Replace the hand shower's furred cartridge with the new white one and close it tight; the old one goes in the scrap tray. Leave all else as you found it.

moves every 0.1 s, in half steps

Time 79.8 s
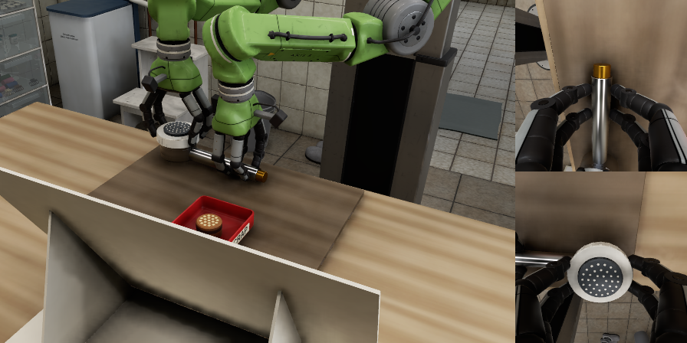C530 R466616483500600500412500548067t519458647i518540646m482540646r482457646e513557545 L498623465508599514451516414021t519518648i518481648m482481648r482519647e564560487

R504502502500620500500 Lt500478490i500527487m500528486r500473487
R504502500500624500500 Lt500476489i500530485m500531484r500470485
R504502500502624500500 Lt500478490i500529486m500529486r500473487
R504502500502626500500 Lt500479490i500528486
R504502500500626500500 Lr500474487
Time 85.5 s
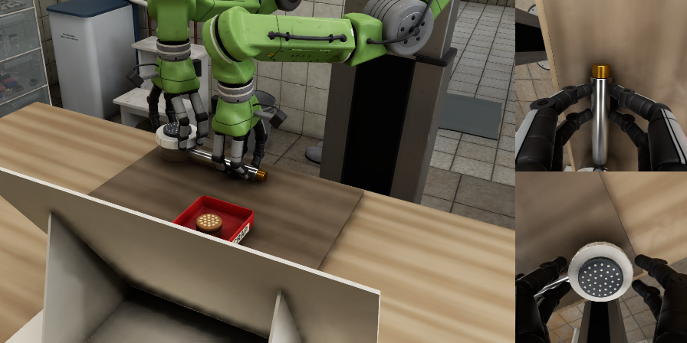C530 R466616483501600500432500573083t518450646i518550646m482550646r482450646e513558544 L498623465508599514451516414018t519516647i518482647m482482647r482517646e564561487

R504498500500428500500
R502498500
hold
hold
Rt500503500i500497500m500497500r500504500
R504498502498502502500t500508500i500491500m500491500r500509500
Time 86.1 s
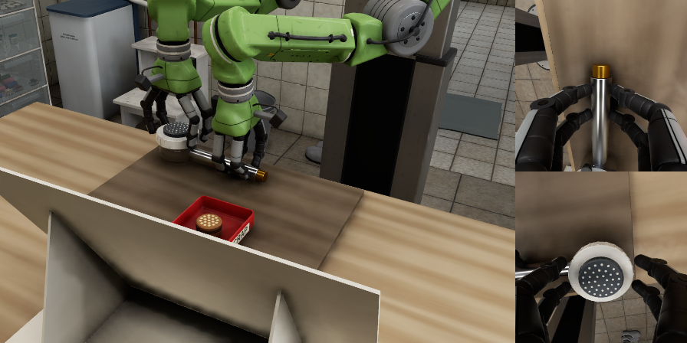C530 R466616483500600500418500557081t518452646i518548646m482548646r482452646e513557544 L498623465508599514451516414018t519516647i518482647m482482647r482517646e564561487

Rt500511500i500488500m500488500r500512500
R504498502500508500500t500509500i500495500m500495500r500506500
R502498502500550500500t500496500r500502500
R502500502500596500500t500507499i500483498m500483498r500517498
R502498500500620500500t500519497i500467493m500467493r500532493
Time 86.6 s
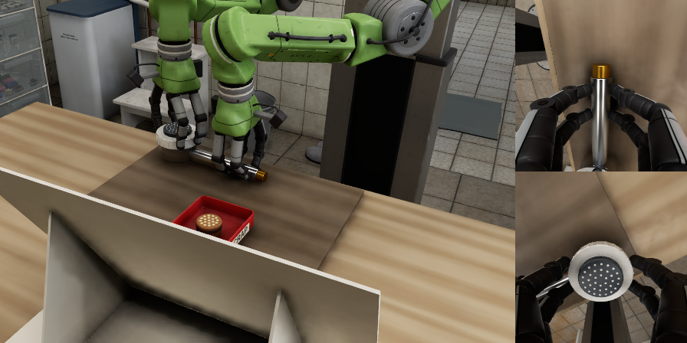C530 R466616483500600500452500587070t519456646i518542646m482542646r482457646e513558545 L498623465508599514451516414018t519516647i518482647m482482647r482517646e564561487

R502498500500624500500t500528494i500458488m500458488r500543488
R502498500500624500500t500527495i500460489
R502498500500624500500m500461489
R502498500500624500500i500461489
R502498502500624500500t499525495i500462489m500462489r500541489
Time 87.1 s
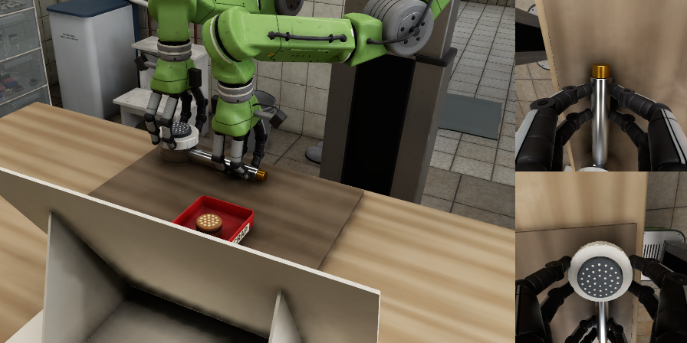C530 R466616483500600499558501582067t519458646i518540646m482541646r482458646e513562544 L498623465508599514452516414018t519516647i518482647m482482647r482517646e564561487

R502498502502624500500i500462490m500462490r500540490
R502498502502624500500
R502498500500624500500
R502498500500624500500
R502498502500624500500
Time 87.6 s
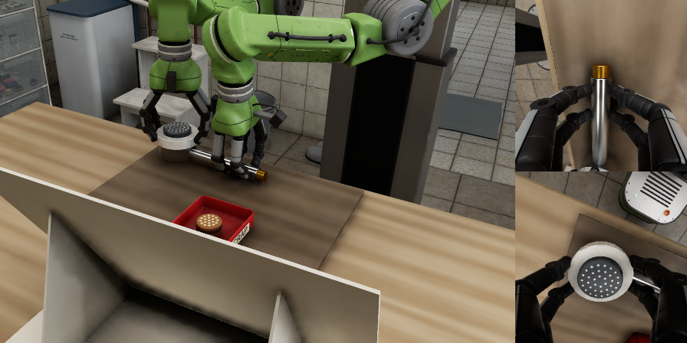C530 R466616483500600499599500484067t519458646i518541646m482541646r482458646e513565544 L498623465508599514451516414018t519516647i518482647m482482647r482517646e564561487

R502498502500626500500t499524496i500463490m500463490r500539490
R502498502500626498500
R502498502500624498500
R502498502500624498500
R502498500500624500500
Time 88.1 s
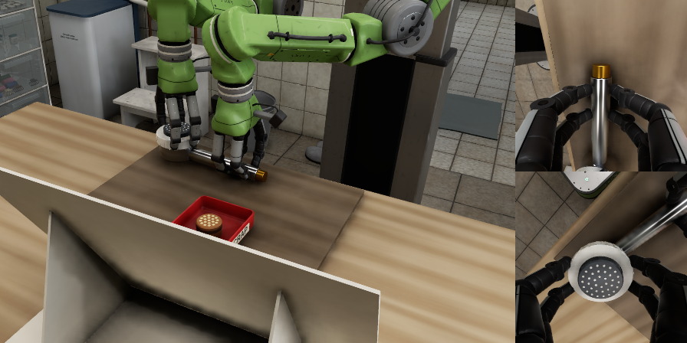C530 R466616483500600500539500408067t519458646i518541646m482541646r482458646e513568544 L498623465508599514451516414018t519516647i518482647m482482647r482516646e564561487

R502498502500624500500
R502496502500624500500
R502498502500624498500
R502498500500624498500
R502496500500626500500
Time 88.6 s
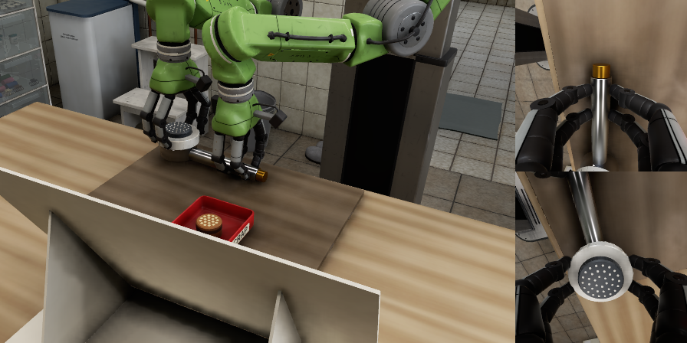C530 R466616483500600500426500433067t519457646i518541646m482541646r482458646e512570543 L498623465508599514451516414018t519516647i518482647m482482647r482516646e564561487

R504496500500616500500
R504498502498574500500
R504498502498530500500
hold
hold
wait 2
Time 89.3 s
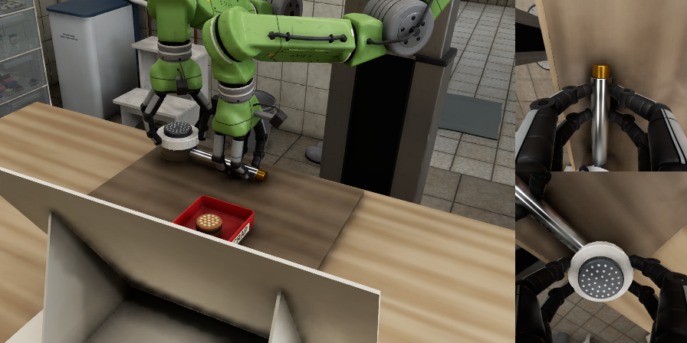C530 R466616483500600499404500471067t519458646i518541646m482541646r482458646e512571543 L498623465508599514451516414018t519516647i518482647m482482647r482516646e564561487

hold
R504496500
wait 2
Rt500512499i500480497m500480497r500521497
R504496500500498500500t500499500i500499500m500499500r500500501
Ri500501500m500501500r500499500
Rt500499500i500501500m500501500r500499500
Rt500498500i500501500m500501500r500499500
R502498502500492500500t500497500i500502500m500501500r500498500
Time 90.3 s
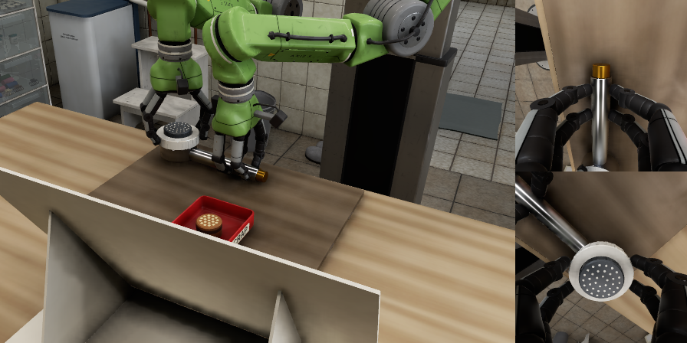C530 R466616483500600500405500470073t519455646i518544647m482544646r482456647e512571543 L498623465508599514451516414018t519516647i518482647m482482647r482516646e564561487

R502498502500454500500t500494500i500507500m500506500r500493500
R502498502500412500500t500496500i500507500m500507500r500494500
R502498500500390500500i500504500m500505500r500496500
R502500502500386500500m500501500
R504500502500386500500t499500500
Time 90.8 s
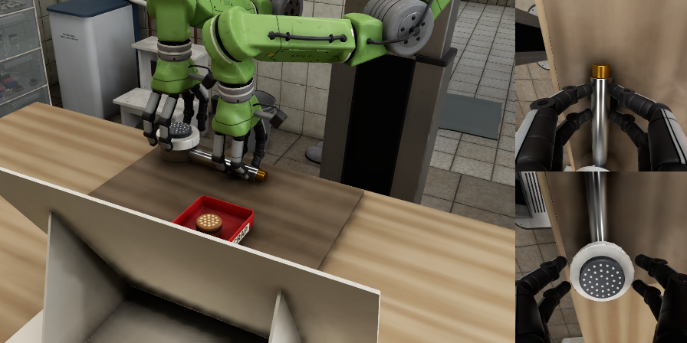C530 R466616483500600500457500409084t519450646i518550647m482550646r482450647e512569543 L498623465508599514451516414018t519516647i518482647m482482647r482517646e564561487

R504498500500386500500
R502498500500386502500
R502498502500384502500
R502498502500384500500
R502498500500386500500e500484500 Le498500500
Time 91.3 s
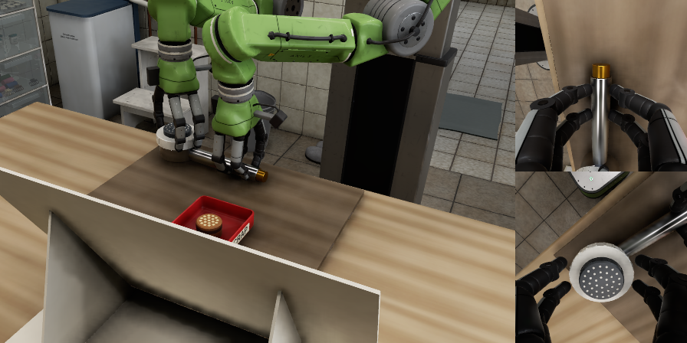C530 R466616483500600500556500417084t518450646i518550647m482550647r482450647e513568544 L498623465508599514451516414018t519516647i518482647m482482647r482517646e564561487

R502498500500386500500
R504498502500384500500
R502498502500384500500
R502500502500386500500
R502500500500386502500
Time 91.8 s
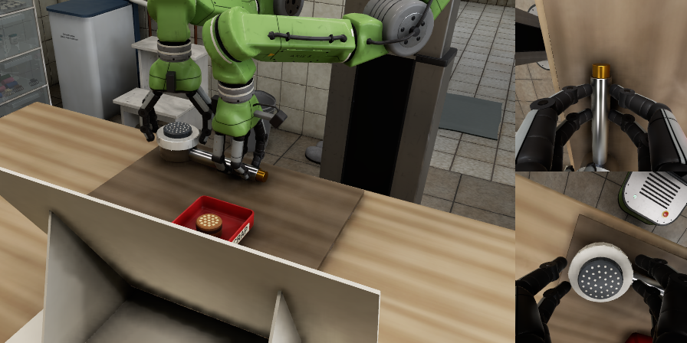C530 R466616483500600500600500506084t518450646i518550647m482550647r482450647e513564544 L498623465508599514452516414018t519516647i518482647m482482647r482517646e564561487

R502498500498386502500
R504498502500386500500
R502498502500386500500
R502498502500386500500
R502498500498386500500
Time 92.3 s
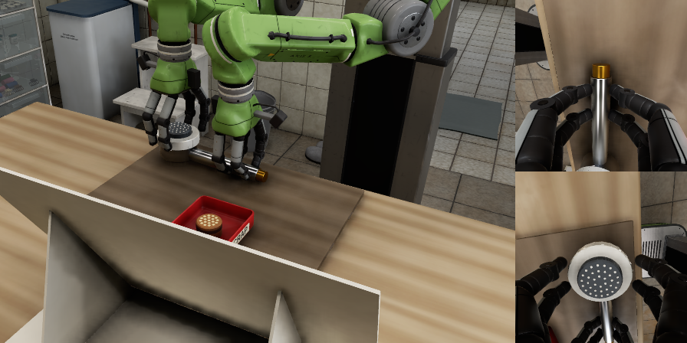C530 R466616483500600500555500584084t518450646i518550647m482550647r482450647e513562544 L498623465508599514452516414018t519516647i518482647m482482647r482517646e564561487

R502498500500386500500
R502498502500384502500
R502498502498384502500
R504498502500386500500
R502498500500386500500
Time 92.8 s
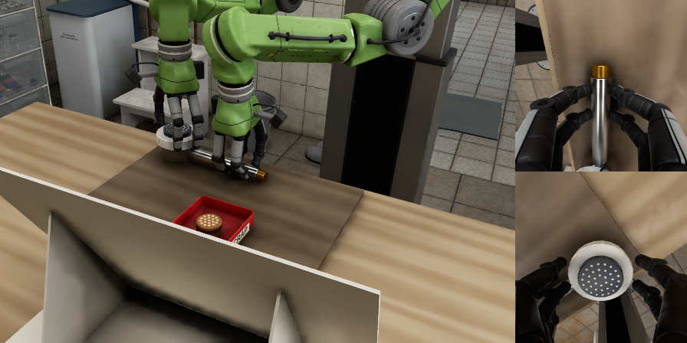C530 R466616483500600500447500585084t518450646i518550647m482550647r482450647e513559545 L498623465508599514451516414018t519516647i518482647m482482647r482517646e564561487

R502498500500394500500
R502500502500432500500
R502498502500472500500
hold
hold
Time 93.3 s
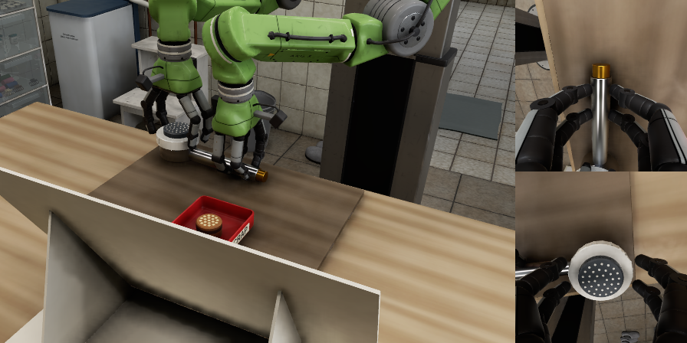C530 R466616483500600500417500556084t518450646i518550647m482550647r482450647e513557545 L498623465508599514451516414018t519516647i518482647m482482647r482517646e564561487

R504500500500502500500t500503500i500497500m500497500r500502500
Rt500508500i500492500m500491500r500508500
R502500500500502500500t500511500i500488500m500488500r500512500
R502498500498510500500t500509500i500490500m500495500r500511500
R502498502498550500500t500495500i500501500m500501500r500501500
